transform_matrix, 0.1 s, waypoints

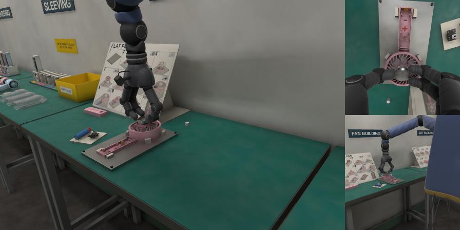R 737 -121 68, -1 1 -100, 19 98 1, 27, tips 0 -26 159, 15 22 160, -15 24 159. Base. Camera 148 -634 376, 77 52 -36, 54 -84 -7
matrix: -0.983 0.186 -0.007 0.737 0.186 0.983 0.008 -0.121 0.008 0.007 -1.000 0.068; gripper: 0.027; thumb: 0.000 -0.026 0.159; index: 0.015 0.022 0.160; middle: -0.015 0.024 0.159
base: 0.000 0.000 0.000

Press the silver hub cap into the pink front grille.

matrix: -0.981 0.195 -0.008 0.739 0.195 0.981 0.003 -0.120 0.008 0.002 -1.000 0.061; gripper: 0.012; thumb: 0.000 -0.022 0.157; index: 0.015 0.019 0.159; middle: -0.015 0.023 0.159
